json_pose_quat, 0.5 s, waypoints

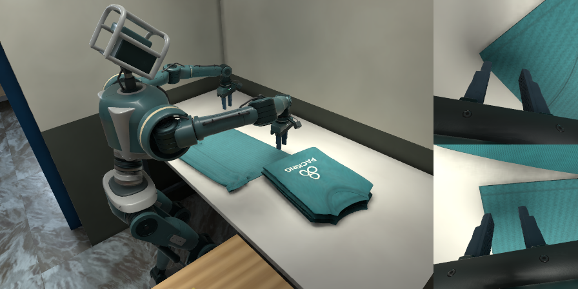R 574 -185 870, 1 1 -100, -96 -29 -1, 35. L 627 322 864, -1 1 -100, -96 -28 0, 39. Base. Camera -251 -1057 1640, 42 74 -53, 84 -54 -9
{"right": {"position": [0.574, -0.185, 0.870], "rotation": [0.006, -0.803, 0.596, -0.001], "gripper": 0.035}, "left": {"position": [0.627, 0.322, 0.864], "rotation": [0.001, -0.802, 0.598, 0.005], "gripper": 0.039}, "base": [0.000, 0.000, 0.000]}

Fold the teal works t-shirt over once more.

{"right": {"position": [0.590, -0.185, 0.862], "rotation": [0.005, -0.764, 0.646, 0.000]}, "left": {"position": [0.631, 0.324, 0.859], "rotation": [0.001, -0.761, 0.649, 0.005]}}
